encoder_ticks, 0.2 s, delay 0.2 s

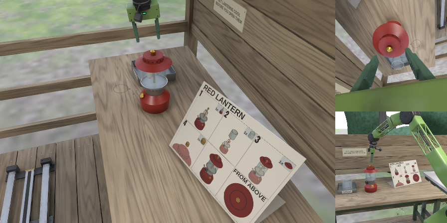R joints -5 37 83 0 52 132, 962 84 351, 15 1 -99, -80 60 -11, 69. Torso joints 632. Camera 368 -642 800, 52 54 -66, 72 -69 0
1987,2464,2995,2048,2638,3549,69,632

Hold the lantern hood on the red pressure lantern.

1987,2415,3058,2049,2550,3548,73,632
